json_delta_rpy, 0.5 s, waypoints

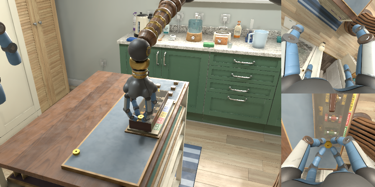R 523 -41 103, 0 0 -100, -86 51 0, 29, tips 0 -24 179, 25 0 179, 0 25 179, -25 0 179. L 522 554 510, 0 0 -100, 0 -100 0, 195, tips 0 110 179, 110 0 179, 0 -110 179, -110 0 179. Base. Camera 92 719 664, 44 -77 -46, -87 -48 -2

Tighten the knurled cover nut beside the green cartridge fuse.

{"right": {"position": {"x": -0.2, "y": 0.1, "z": -0.5}, "rotation": {"roll": -0.1, "pitch": 0.1, "yaw": -28.1}, "grip": 0.05, "thumb": {"thumb_x": 0.0, "thumb_y": 6.9, "thumb_z": -2.3}, "index": {"index_x": -7.7, "index_y": 0.9, "index_z": -2.5}, "middle": {"middle_x": -0.7, "middle_y": -9.2, "middle_z": -3.3}, "ring": {"ring_x": 11.0, "ring_y": 0.0, "ring_z": -2.7}}, "left": {"position": {"x": 0.2, "y": 0.0, "z": -0.1}}, "base": {"forward": 0.0, "left": 0.1, "turn_left": 0.0}}
